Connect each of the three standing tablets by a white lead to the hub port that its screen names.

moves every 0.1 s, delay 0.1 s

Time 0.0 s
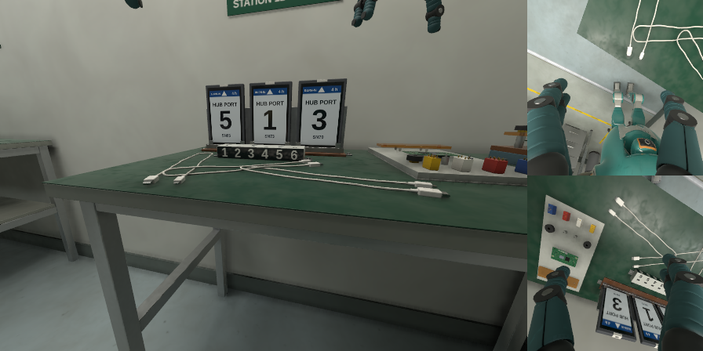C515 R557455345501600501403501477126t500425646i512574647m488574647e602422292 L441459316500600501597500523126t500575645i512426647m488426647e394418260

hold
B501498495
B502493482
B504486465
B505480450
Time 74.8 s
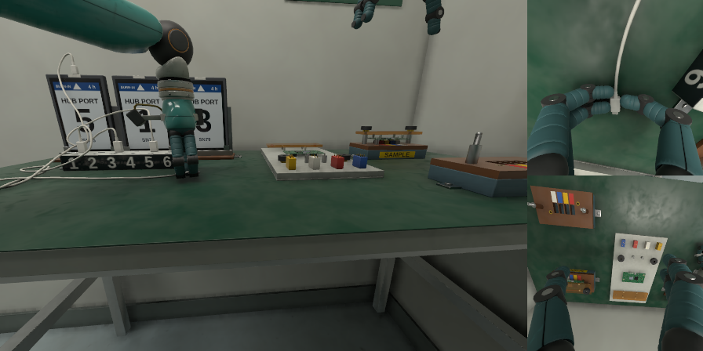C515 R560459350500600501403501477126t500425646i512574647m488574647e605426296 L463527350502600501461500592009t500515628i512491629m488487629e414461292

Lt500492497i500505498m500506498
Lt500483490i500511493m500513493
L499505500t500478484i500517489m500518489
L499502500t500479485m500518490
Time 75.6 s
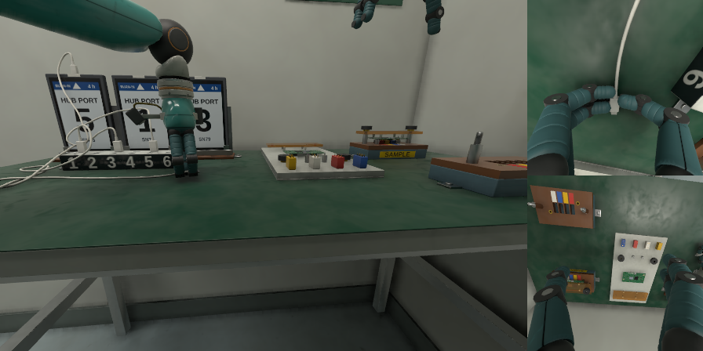C515 R559459350501600501403501477126t500425646i512574647m488574647e605426296 L463526350501600500461500592005t500512628i512492629m488488630e414461292

L500484500
L500488500t500477482i500519487m500521487
L500494500
hold
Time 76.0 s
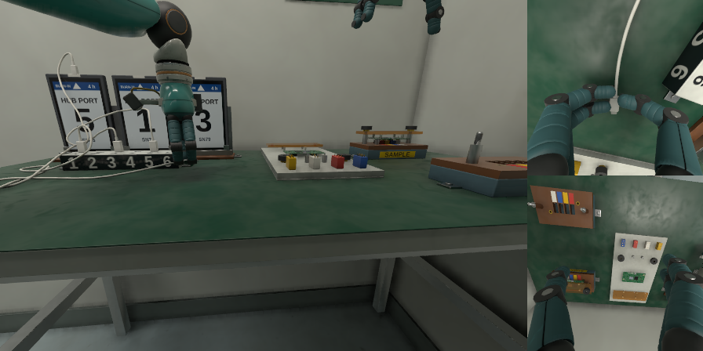C515 R559459350500600501403501477126t500425646i512574647m488574647e605426296 L463520350501600500461500592005t500512629i512492630m488488631e414458292

hold
hold
L500487501504503501500e496488497
L500473501509507502500
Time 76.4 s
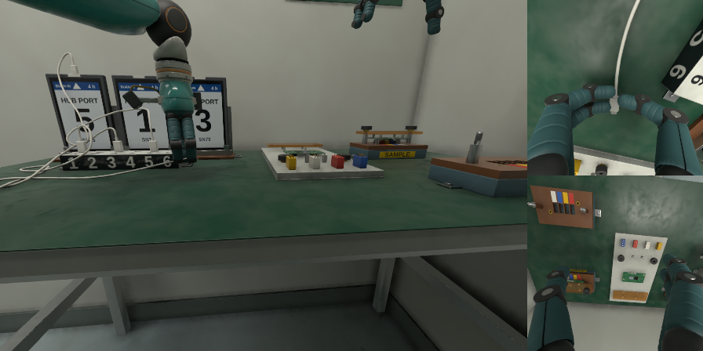C515 R559459350500600501403501477126t500425646i512574647m488574647e605426296 L463520350501600501461500592005t500512629i512492630m488488631e414458292

L501463502514512506500
L501460504518517510500
L501462505520519513500
L500464507520519514500e495474489
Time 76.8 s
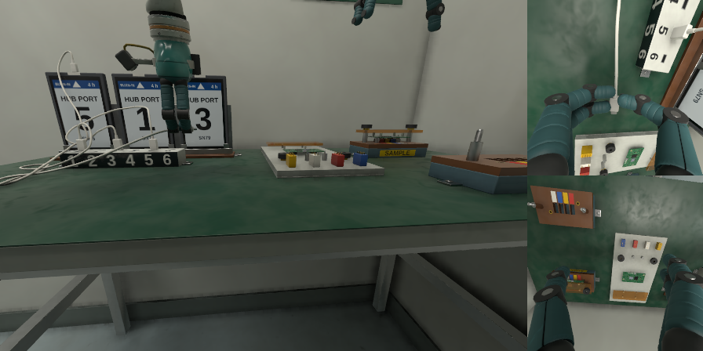C515 R559458350500600501403501477126t500425646i512574647m488574647e605426297 L463503352493597524482475595005t500512629i512492630m488488631e411447289

L500467508520518514500e496475489
L500468510520517515500e497481491
L500469511519517516500e497485492
L499470513518517516500e496488492
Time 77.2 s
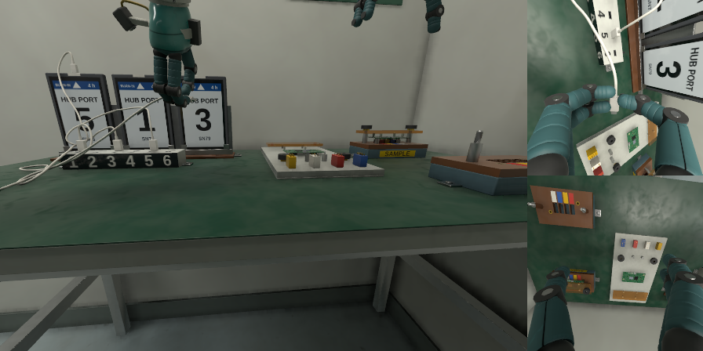C515 R559458350500600501403501477126t500425646i512574647m488574647e605426296 L463488356484582555515447583005t500512629i512492630m488488631e409438284

L499471515518517517500e496489492
L499472516518517518500e496491493
L499473518517516520500e498492495
L498475520516516521500e498494496
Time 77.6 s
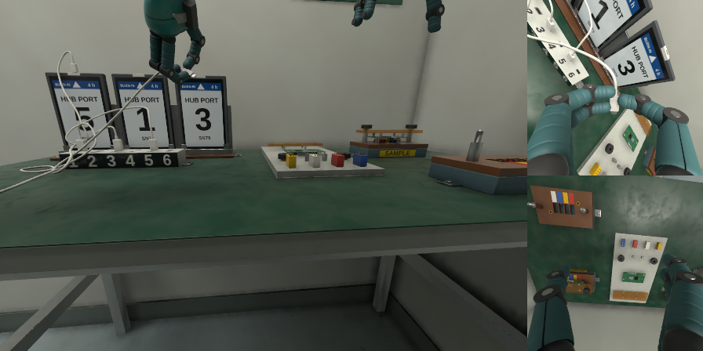C515 R559458350500600501403501477126t500425646i512574647m488574647e605426296 L462473364482556581554437556005t500512629i512492630m488488631e408432281

L498477523516515522500e499496497
L497478524515514522500
L498481526514513524500
L497483528513512525500
